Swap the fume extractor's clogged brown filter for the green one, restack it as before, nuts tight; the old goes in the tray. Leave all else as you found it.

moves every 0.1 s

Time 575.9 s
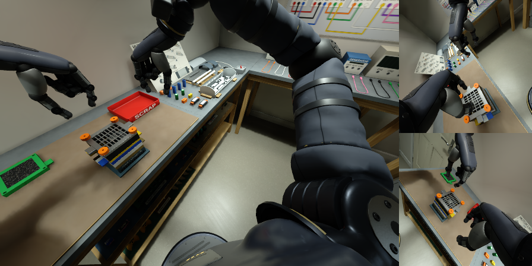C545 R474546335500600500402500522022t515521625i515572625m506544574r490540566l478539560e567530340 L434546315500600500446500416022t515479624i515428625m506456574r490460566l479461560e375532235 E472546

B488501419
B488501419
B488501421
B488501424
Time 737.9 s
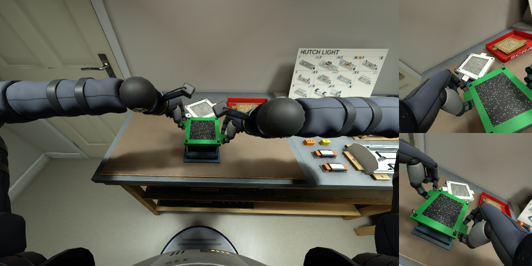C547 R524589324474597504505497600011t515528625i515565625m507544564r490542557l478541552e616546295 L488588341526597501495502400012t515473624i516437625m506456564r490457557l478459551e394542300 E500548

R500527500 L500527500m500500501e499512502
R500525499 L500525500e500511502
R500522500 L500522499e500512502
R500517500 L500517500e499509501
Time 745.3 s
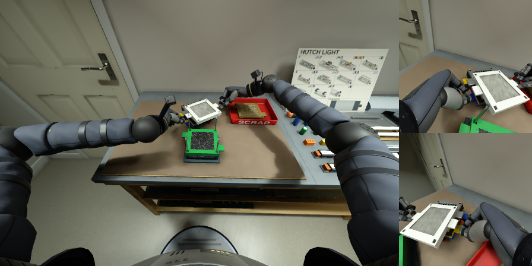C547 R529599384436569466450496587000t515539625i517551625m507544574r490540566l479539559e601570306 L485599358561569538550503414000t515461625i517448625m506456573r490460565l479461558e390564297 E500548

R497500498 L503500502
R493500496 L506500505
R492500496 L507500505
R493499496 L507500504
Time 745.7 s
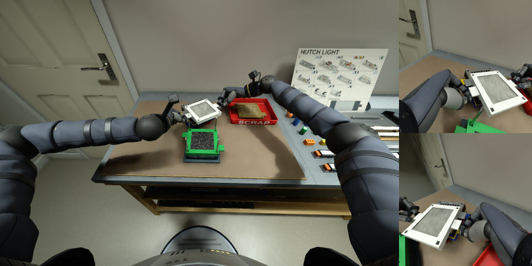C547 R526599382436569466450496587000t515539625i517551625m507544574r490540566l479539559e601570305 L487599359561569538550503413000t515461625i517448625m506456573r490460565l479461558e392565299 E500548

R495497497 L504498503
R498495499 L501495501
R499492499 L501492500
R499491499 L501491500
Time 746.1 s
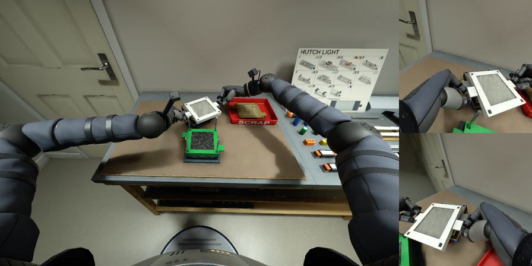C547 R525597382436569466450496587000t515539625i517551625m507544574r490540566l479539559e601569305 L488597360561569538550503414000t515461625i517448625m506456573r490460565l479461558e393564300 E500548

Le500494501
hold
R500500500 L500500500
hold
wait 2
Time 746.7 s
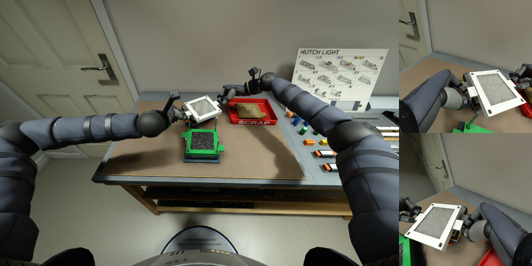C547 R525596382436569466450496587000t515539625i517551625m507544574r490540566l479539559e601569305 L488596360561569538550503414000t515461625i517448625m506456573r490460565l479461558e393563300 E500548

hold
hold
hold
hold
hold
hold
hold
hold
hold
hold
hold
hold
Ri500502500
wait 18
R500496500 L500495500
R500491499 L500490500
R500485497500502500500 L499485500500502500500
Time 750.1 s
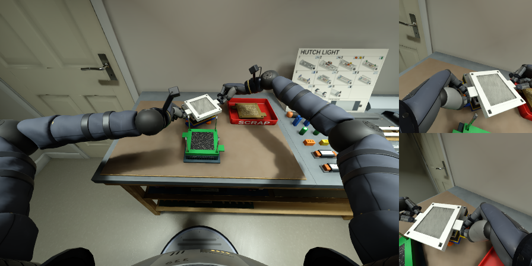C547 R525594381436569466450496587000t515539625i517551625m507544574r490540566l479539559e602568305 L488594360562569538550503413000t515461625i517448625m506456573r490460565l479461558e393562300 E500548

R501482493499505499500 L498483500499505500500
R503478487498508499500e521483488 L497479499498508500500
R503476480498509499500e526481483 L496476496498509500500
R503476474499510499500e527480481 L496475491499510499500
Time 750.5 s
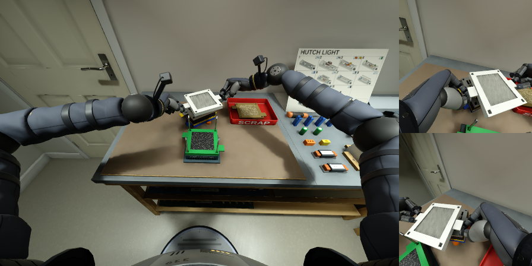C547 R526584375433569473462499592000t515539625i517551625m507544574r490540566l479539559e610562300 L487584358566570529539501408000t515461625i517448625m506456573r490460565l479461558e389556297 E500548

R503477471499510500500e527479478 L497477487499511499500
R502480467498510500500 L497481483498511499500
R502484464498510500500 L497485481498510500500
R501489462498510500500 L497489479498510500500
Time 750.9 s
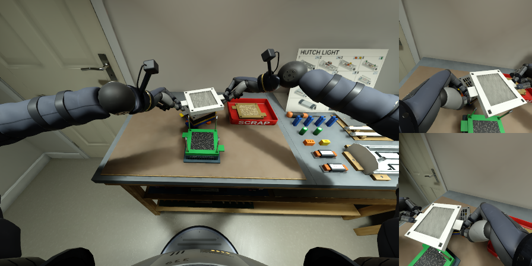C547 R527577361430569483477501597000t515539625i517551625m507544574r490540566l479539559e621553290 L485577351570570516524498403000t515461625i517448625m506456572r490460565l479461558e383552291 E500548

R501493461497510499500 L498492478498511499500
R500496460497510499500 L498496478498510499500e488494484
R500498460498510500500 L497499478498510500500
R500500460498510500500 L498500478498511500500
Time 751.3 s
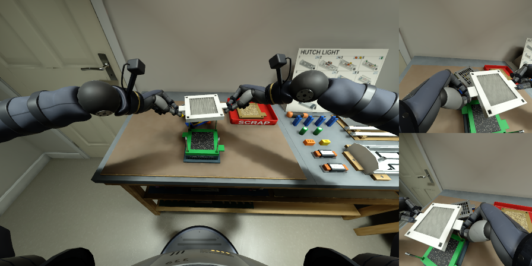C547 R528575344428569492493504600000t515539625i517551625m507544574r490540566l479539559e629549278 L484575340572569503509495400000t515461625i517448625m506456572r490460565l479461558e378550284 E500548

R500502463497509500500 L499501480498510500500
R499506470498508500500 L499506484498508500500
R499510478499506500500e505500490 L499510488499506500500
R499512488 L500512493499503500500
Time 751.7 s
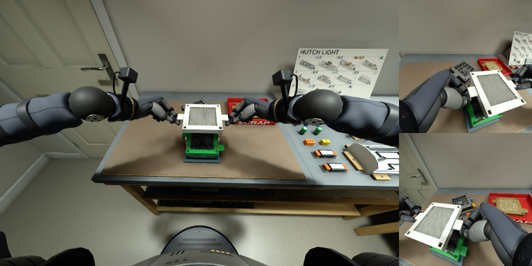C547 R527578332428569499503506600000t515539625i517551625m507544574r490540566l479539559e633549272 L484578333572569494498494400000t515461625i517448625m506456572r490460565l479461558e375551279 E500548

R500511495499500500500 L500512496
R500507499
R500502500 L500502500
hold
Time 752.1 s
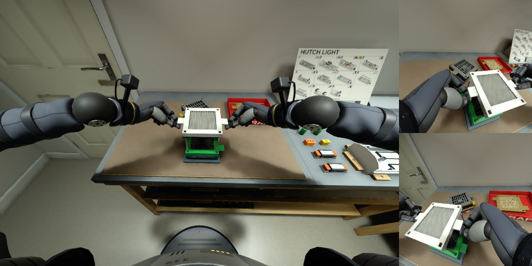C547 R527580331428569498503507600000t515539625i517551625m507544574r490540566l479539559e633550271 L484580333572569493497493400000t515461625i517448625m506456572r490460565l479461558e374552279 E500548

hold
hold
hold
hold
hold
hold
hold
Ri500501500
hold
hold
hold
hold
hold
hold
hold
hold
Ri500502500
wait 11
R500501500
R500504500499500501500 L501503499
R500506500 L501506499499500501500
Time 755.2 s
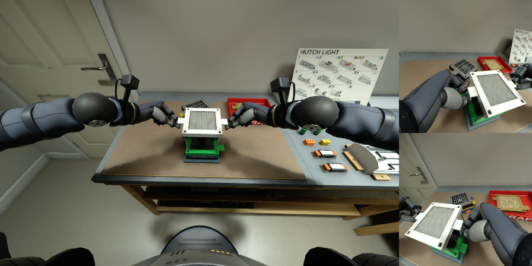C547 R527581331427569497503507600000t515539625i517551625m507544574r490540566l479539559e633550271 L484581333572569493498493400000t515461625i517448625m506456572r490460565l479461558e375552279 E500548

R500506500 L500506500
R500504500 L500504500
R499503500 L500503500
R499503500 L500503499
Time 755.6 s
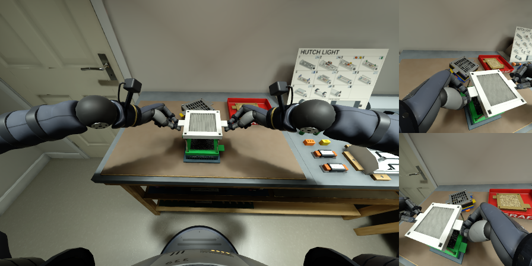C547 R527583332427568497503508600000t515539625i517551625m507544574r490540566l479539559e633551271 L484583332571570493498492400000t515461625i517448625m506456572r490460565l479461558e375553279 E500548

R500503500 L500503500
R500503500 L500503500
L500502500
R500501499
